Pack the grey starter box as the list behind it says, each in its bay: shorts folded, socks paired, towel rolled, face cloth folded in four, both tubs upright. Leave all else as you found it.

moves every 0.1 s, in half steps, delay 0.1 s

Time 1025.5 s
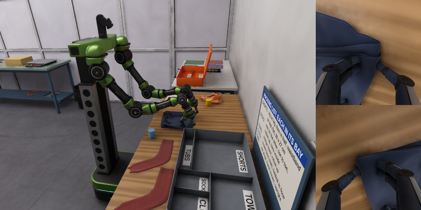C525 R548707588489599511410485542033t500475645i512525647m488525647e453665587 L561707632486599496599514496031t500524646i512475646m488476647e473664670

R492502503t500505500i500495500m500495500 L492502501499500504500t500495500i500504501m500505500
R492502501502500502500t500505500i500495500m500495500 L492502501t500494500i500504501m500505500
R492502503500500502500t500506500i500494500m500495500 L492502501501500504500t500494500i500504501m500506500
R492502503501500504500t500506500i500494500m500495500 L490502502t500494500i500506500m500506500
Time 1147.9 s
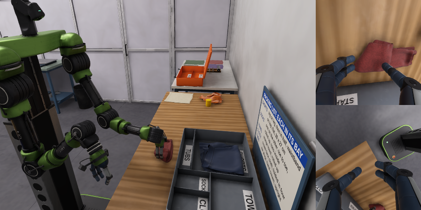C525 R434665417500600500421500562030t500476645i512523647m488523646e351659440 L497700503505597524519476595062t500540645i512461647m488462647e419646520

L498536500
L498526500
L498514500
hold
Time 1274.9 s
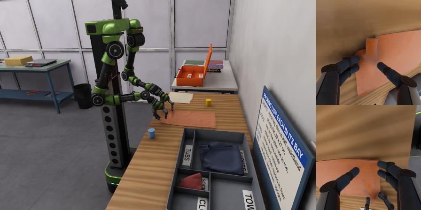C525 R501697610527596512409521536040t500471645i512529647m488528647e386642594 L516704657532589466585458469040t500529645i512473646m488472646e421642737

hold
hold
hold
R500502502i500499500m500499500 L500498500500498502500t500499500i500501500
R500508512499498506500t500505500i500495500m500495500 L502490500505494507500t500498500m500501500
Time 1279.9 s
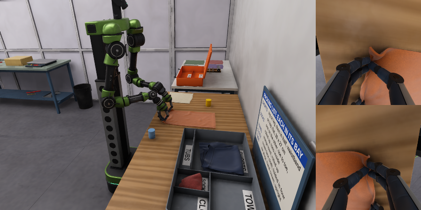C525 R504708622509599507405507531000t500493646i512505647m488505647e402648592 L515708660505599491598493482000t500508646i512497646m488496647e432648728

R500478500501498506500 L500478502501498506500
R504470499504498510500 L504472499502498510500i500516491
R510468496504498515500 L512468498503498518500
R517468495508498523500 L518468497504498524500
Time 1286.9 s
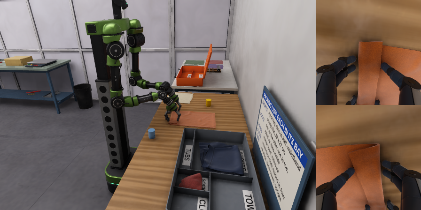C525 R523707618506599508404504528063t500459645i512539647m488540646e418651600 L529707656503600491598496482057t500537645i512464647m488464646e441651717

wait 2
R498500500
hold
R500500500 L500500500
R500500500
R500500500
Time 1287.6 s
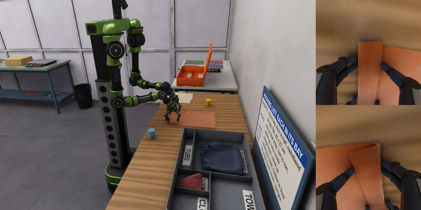C525 R523708618506599508404504528063t500459645i512539647m488540646e418651600 L529708656503600491598496482057t500537645i512464647m488464646e442651717

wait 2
R496498501t500508500i500492500m500492500 L496498501t500492500i500508500m500508500
R494498501498500498500t500512500i500488500m500488500 L494498501t500488500i500512500m500512500
R490498502t500512500i500488500m500488500 L492498501t500495500i500504500m500504500
R490498504t500504500i500497500m500497500 L492498501t500490497i500508498m500508498
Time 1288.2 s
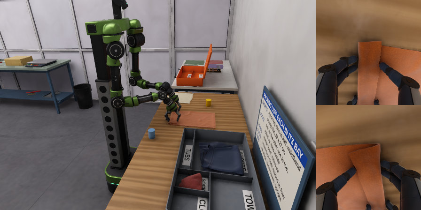C525 R523708618507600507404505528048t500467645i512532647m488532646e418651599 L528707656503600491598496482042t500530646i512471647m488471647e441651717

R490498504500500498500t500514497i500489498m500489498 L492498501500500498500t500480494i500516496m500515496
R492498503t500523492i500482495m500482495 L492500501t500474490i500521494m500521494
R490500502t500525491i500480494m500480494 L492500503t500480492i500517495
R490500502500500498500t500515495i500486497m500486497 L492500503500500498500t500492498i500509498m500509499
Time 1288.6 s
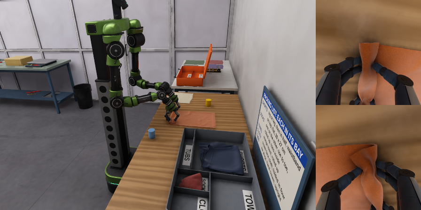C525 R521707619508599507404506528016t500485641i512518644m488518644e416651599 L527707656504599490598495482005t500509639i512487643m488487642e440651718

R490500502t500503501i500495500m500495500 Lt500501503i500502501m500502501
R492500501500500498500t500498503i500499501m500500502 L494498501t500504504i500499502m500499502
R494498501500500498500t500497503i500500501m500501502 Lt500505504i500498502m500498502
R494498501t500497503m500501502 Lt500505503i500498502m500498502
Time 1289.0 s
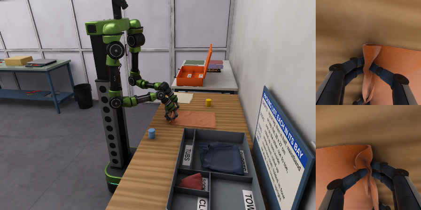C525 R520708619509599507404506528007t500489641i512513644m488514644e415651598 L526707656504599490598494482004t500510641i512489644m488488644e440651719

Rt500496502i500501501m500501501 Li500498502m500498502
R498500500t500497502 Lt500503502
Ri500501501 Li500499501
Rt500498501i500501501m500501500
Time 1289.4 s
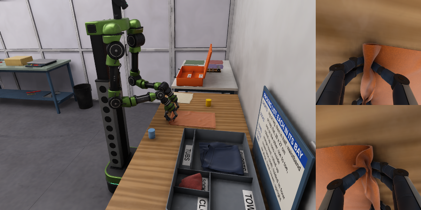C525 R520708619509599507404507528013t500485644i512515646m488515646e414651598 L526707656504599490598494482013t500515645i512486646m488485646e439651719

Rt500498501i500501501m500501501
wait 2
Lt500501500
Rt500503499i500497499m500497499 Lt500497499i500502499m500502499
Rt500511496i500491497m500491497 Lt500489496i500508497m500508497
Rt500519491i500485494m500485494 Lt500481491i500515494m500514494
Rt500522489i500483493m500483493 Lt500479489i500517493m500517493
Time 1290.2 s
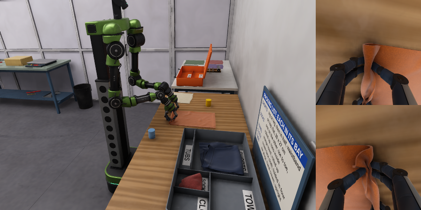C525 R520708619509599507404507528005t500489643i512511644m488511645e414651598 L526707656504599490598494482001t500508642i512491644m488490644e440651719

Ri500485494m500485494
hold
R498498500 Li500513494
L498498500
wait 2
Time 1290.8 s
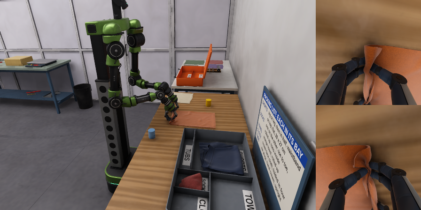C525 R520707619509599507404507528003t500490643i512510644m488510644e414651598 L526707656504599490598494482000t500508642i512492644m488492644e440651719

R494496501 L494494503
R490492502500500502500 L490490504
R484486502501500504500 L485486504500500502500
R480482503501500508500i500486494 L481482505501500506500
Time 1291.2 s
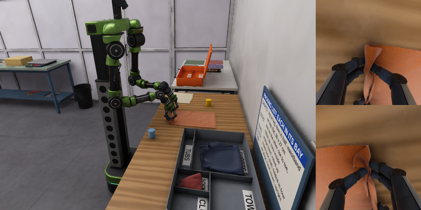C525 R519706619508599507404506528003t500490643i512510644m488510644e414651598 L525706657504599490598494482000t500508642i512492644m488492644e439650720

R478478501504500515500 L481478505504500515500
R480476503508500523500 L483474505506500525500
R488476502509500529500m500486494 L490476504507500531500
R494478501509500533500 L498478502505500534500
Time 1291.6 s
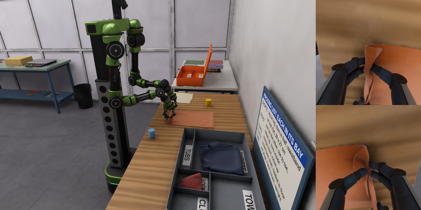C525 R515702620496599511404493528002t500490643i512510644m488510645e417651599 L522702657491599493598507482000t500507642i512492644m488492644e442651717

R504484497510500535500i500485494 L508484499506500536500
R510486496510500535500 L516486498506500536500
R517488495509500533500 L521488495508500535500t500484492
R519490495509500533500 L525490494508500535500m500514494
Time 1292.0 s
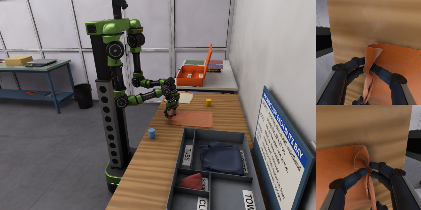C525 R516700620475595516408471527002t500491642i512510645m488510645e429652602 L524700657470595496594529483000t500507641i512492644m488491644e452652709

R521492495509500533500t500518491 L527492494507500533500
R523494494510500535500m500485493 L530494495505500534500
R525500494510500535500i500484493 L532500495505500534500i500514494
R525506494509500533500 L535506492506500536500
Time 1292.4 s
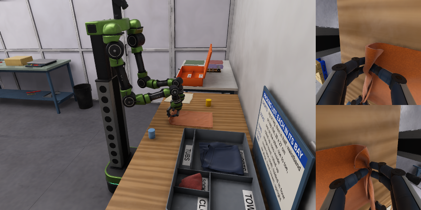C525 R520699619456587522416451524002t500492642i512511645m488511645e444650603 L529699656450587500586549485000t500507641i512492644m488491645e466650701

R527510492509500533500 L535512492508500535500
R525514492509500533500m500484493 L533514493507500533500
R523518492509500529500 L527518494507500529500
R517522495508500525500i500483492 L521520495504500526500
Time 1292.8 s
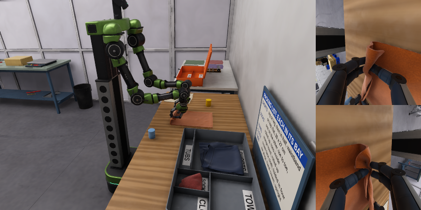C525 R524701618439575526428434521002t500492642i512511646m488511646e459646603 L535701655433574503573567487000t500506641i512492645m488491645e482646694

R512520496507500519500t500517491 L516520498503500520500m500515493
R506514497504502514500 L510514498502500512500
R502508500 L504508499501500506500
R500502500501500504500m500483492
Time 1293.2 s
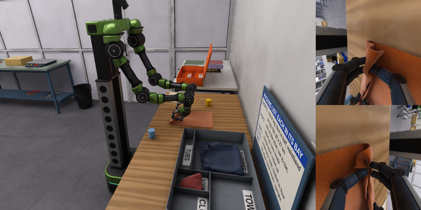C525 R526704617432567529435426519001t500493642i512511646m488511646e467643602 L537704654426567505566574488000t500506641i512492645m488491645e489642691

hold
R498498500500500500500
hold
hold
